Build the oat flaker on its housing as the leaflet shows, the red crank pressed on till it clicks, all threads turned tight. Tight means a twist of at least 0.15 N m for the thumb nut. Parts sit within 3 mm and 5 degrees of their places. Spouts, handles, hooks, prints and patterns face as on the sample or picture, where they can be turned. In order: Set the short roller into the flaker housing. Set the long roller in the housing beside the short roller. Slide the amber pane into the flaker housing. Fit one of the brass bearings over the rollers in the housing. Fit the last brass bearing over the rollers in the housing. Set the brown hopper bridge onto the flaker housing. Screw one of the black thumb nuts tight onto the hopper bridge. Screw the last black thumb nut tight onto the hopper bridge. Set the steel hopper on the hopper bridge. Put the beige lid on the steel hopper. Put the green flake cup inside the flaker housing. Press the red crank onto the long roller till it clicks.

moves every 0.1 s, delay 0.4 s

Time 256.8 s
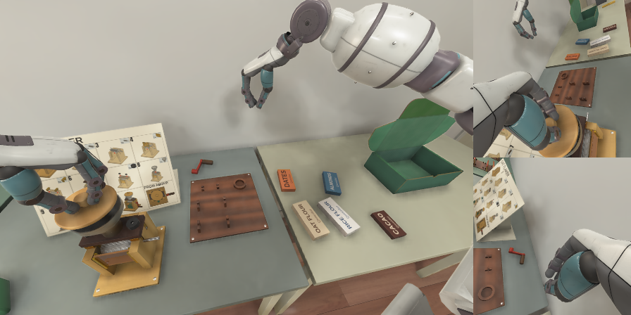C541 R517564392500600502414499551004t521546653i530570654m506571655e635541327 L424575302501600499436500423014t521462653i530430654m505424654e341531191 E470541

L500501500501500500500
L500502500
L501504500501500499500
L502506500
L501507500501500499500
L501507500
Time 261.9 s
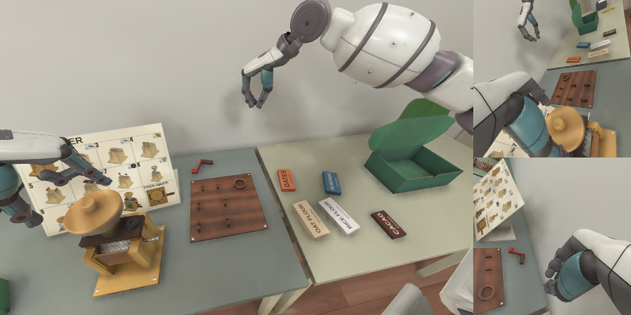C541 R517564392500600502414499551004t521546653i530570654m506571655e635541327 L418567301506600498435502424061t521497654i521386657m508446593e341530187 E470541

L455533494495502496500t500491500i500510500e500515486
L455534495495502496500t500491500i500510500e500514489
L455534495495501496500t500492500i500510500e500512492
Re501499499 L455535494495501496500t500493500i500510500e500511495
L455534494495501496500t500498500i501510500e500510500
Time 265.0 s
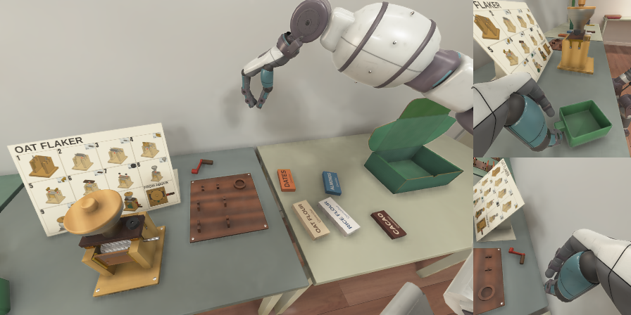C541 R517564392500600502414499551004t521546653i530570654m506571655e635541327 L332632284535586464429499430013t522465654i523419655m509446593e342557195 E470541

Lt500496499i501504499
Lt501487495i502513495m500500497
Lt502478492i504522491m500501496
Lt503475491i505525490m500501496
Lm500500496
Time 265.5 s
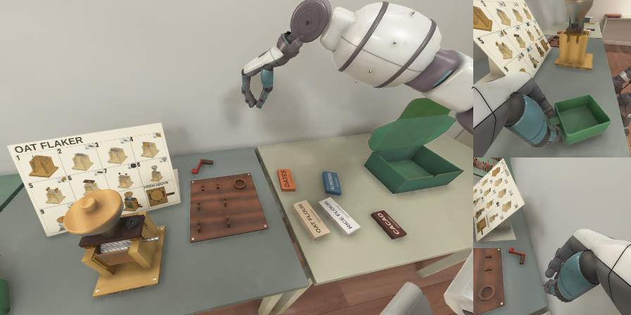C541 R517564392500600502414499551004t521546653i530570654m506571655e635541327 L334637282535586464429500430004t521460654i524425656m508446593e342558193 E470541

Lm500500496
Lm500500496
Lt504477492i499525489m500500496
hold
Lt506477492m500500496
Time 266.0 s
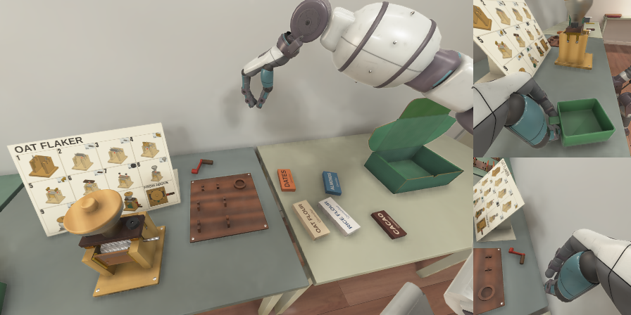C541 R517564392500600502414499551004t521546653i530570654m506571655e635541327 L334637282535586464429500430001t521458652i529427655m509446587e342558193 E470541

L500499500
L500493500
L500486500i505524491m500499498
L500482500
L500483500
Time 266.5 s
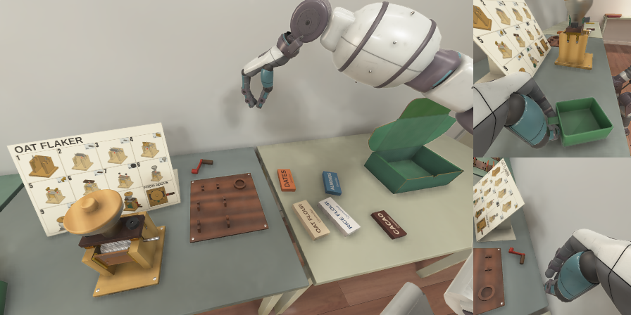C541 R517564392500600502414499551004t521546653i530570654m506571655e635541327 L334637282535586464429499430001t520458653i524426655m509446581e342558193 E470541

L500489500i501525490m500499499
hold
L500499500
Lt507476491i504524490
hold
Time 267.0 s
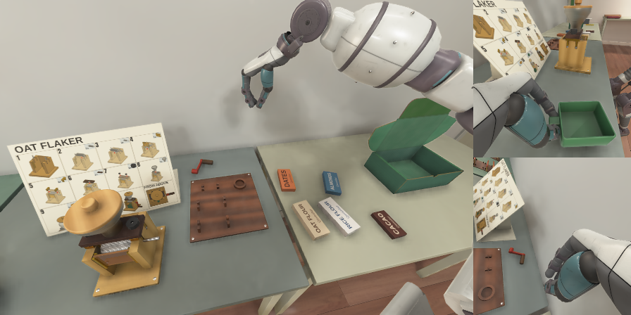C541 R517564392500600502414499551004t521546653i530570654m506571655e635541327 L334630282535586464429500430002t521458653i528427655m509445579e341556191 E470541

B498498500
B494493500
B489487500
B484482500
B479478500
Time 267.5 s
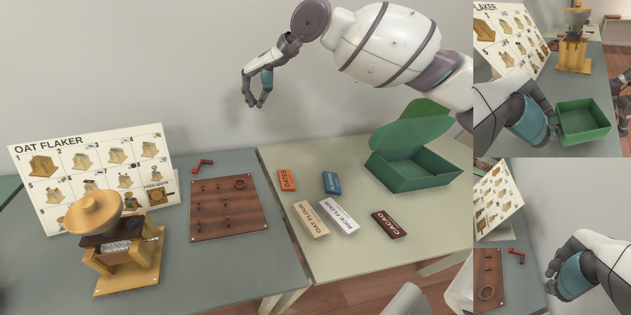C541 R517564392501600502414499551004t521546653i530570654m506571655e636541327 L334629282535586464429500430003t522458653i524427655m509444578e342556191 E470541

B475474500
B472470500
B469467500
B467464500
L501499500 B466463500
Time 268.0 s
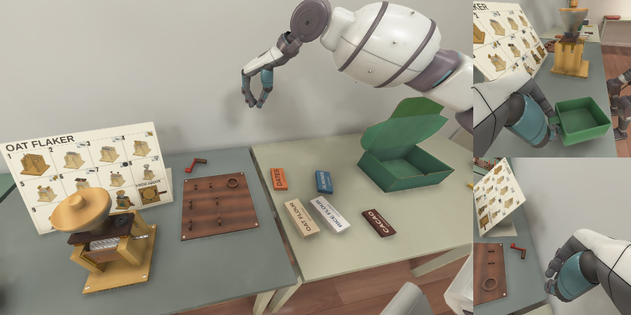C541 R517564392501600502414500551004t521546653i530570654m506571655e638541327 L334629282535586464429500430003t522458653i524427655m509444578e344556190 E470541

B466463500
B466463500
B467464500
B469466501
B471468500
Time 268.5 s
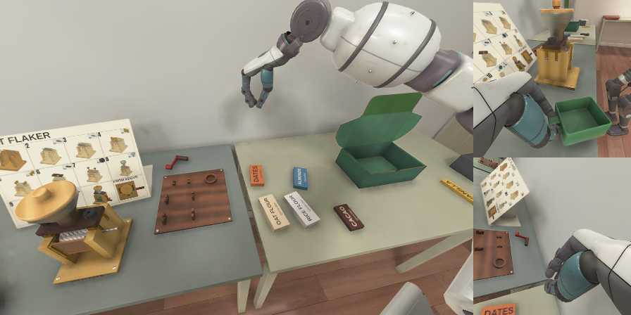C541 R517564392500600502414499551004t521546653i530570654m506571655e638541327 L334629282535586464429500430003t522458653i524427655m509444578e344556191 E470541

B474472500
B478476500
B482480500
B486485500
B491490500
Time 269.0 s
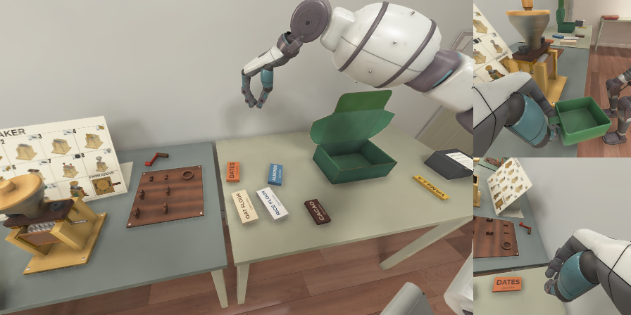C541 R517564392500600502414499551004t521546653i530570654m506571655e637541327 L334629282535586464429500430003t522458653i524427655m509444578e343556191 E470541

B496495500
hold
hold
hold
hold
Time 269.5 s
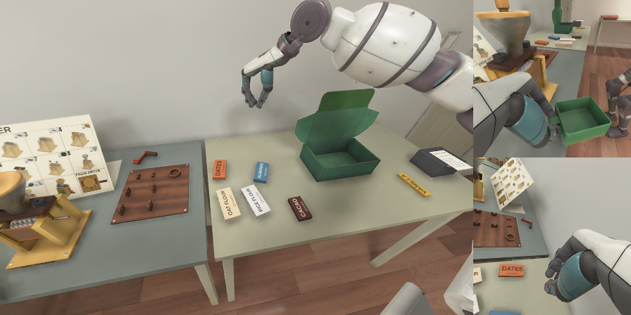C541 R517564392500600502414499551004t521546653i530570654m506571655e635541327 L334629282535586464429499430003t522458653i524427655m509444578e341556191 E470541

hold
hold
hold
hold
hold
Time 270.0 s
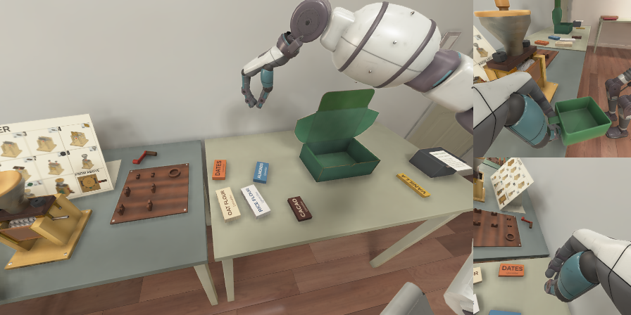C541 R517564392501600502414499551004t521546653i530570654m506571655e635541327 L334629282535586464429500430003t522458653i524427655m509444578e342556191 E470541

hold
E505500
E525498
E556495
E590492
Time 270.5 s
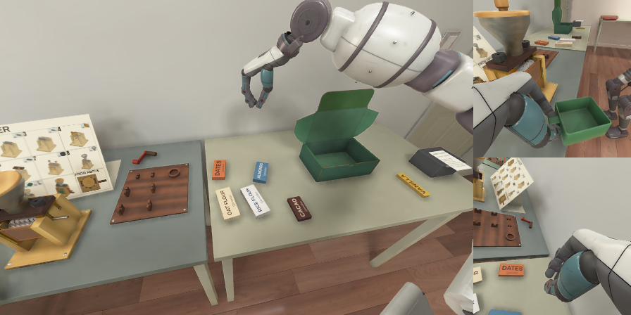C541 R517564392501600502414499551004t521546653i530570654m506571655e635541327 L334629282535586464429500430003t522458653i524427655m509444578e341556191 E470541

Lt504476492i504525490 E618490
E633489
E633489
E617490
E587493
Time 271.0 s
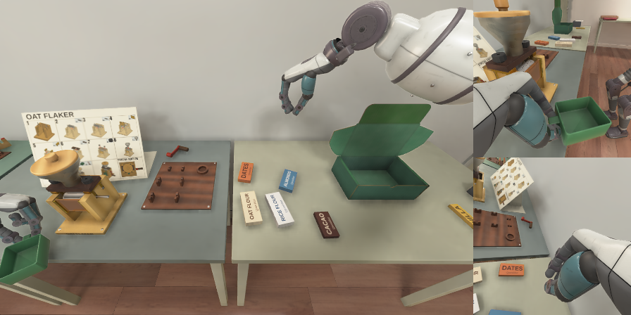C540 R567565378501600502434499575004t521546653i530570654m506571655e659542280 L359630330522586455411500455003t522458653i524427655m509444578e338556241 E488540

E551496
hold
hold
hold
hold
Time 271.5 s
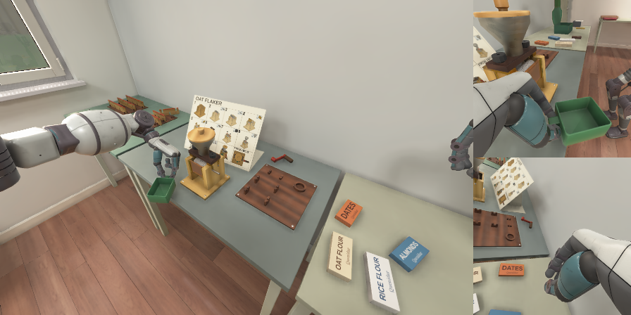C537 R637566317502600501485499599004t521546653i530570654m506571655e662543184 L436631389494586450401500511003t522459653i524427655m509444578e370557326 E520537

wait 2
L498500497500494500500
L495500494500486500500
L490500488500475500500
L486500483500466500500
L483500479500459500500
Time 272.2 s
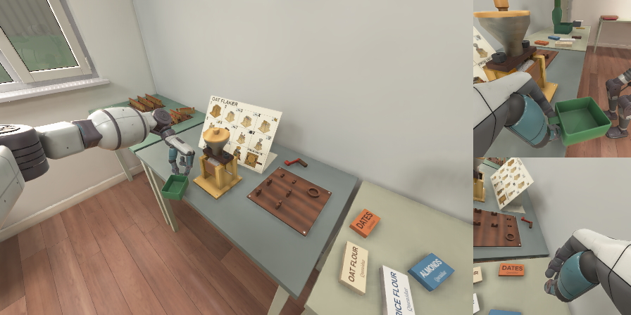C537 R639566313502600501488499599004t521546653i530570654m506571655e660543180 L441631391493586450401500513003t522459653i524427655m509444578e371557328 E522537

L483499478501456499500
L485499477501455499500
L488500478500456499500
L495500483500464499500
L501500488501474499500
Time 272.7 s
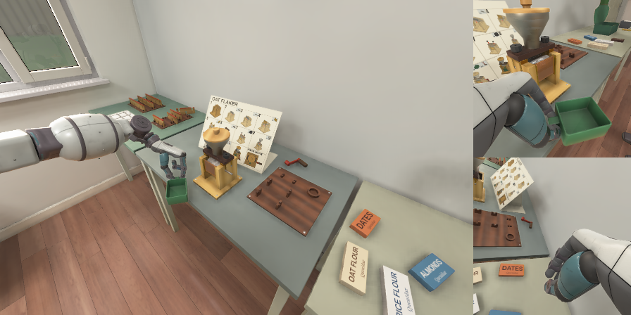C537 R640566313502600501488499599004t521546653i530570654m506571655e660543179 L436631383519586453409498459003t522459653i524427655m509444578e347552303 E522537

L504501491501480500500
L504501492500481500500
L504500492500482500500e493495485
L505500493500483500500e494498489
L506500494500484500500
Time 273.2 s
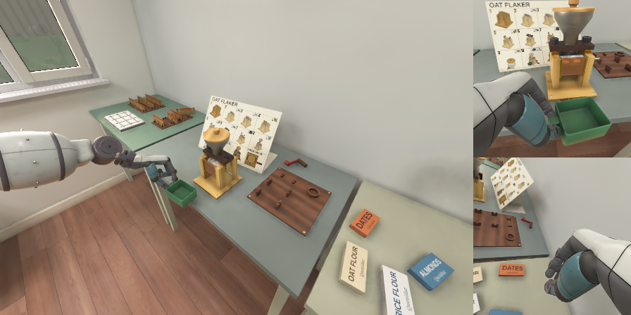C537 R640566313502600501488499599004t521546653i530570654m506571655e660543180 L433631376543587474452498413003t522459653i524427655m509444578e333543282 E522537

L507499495501485499500
L507502494500485500500
L507500494500485500500
L507500494500484500500
L508501493500481500500
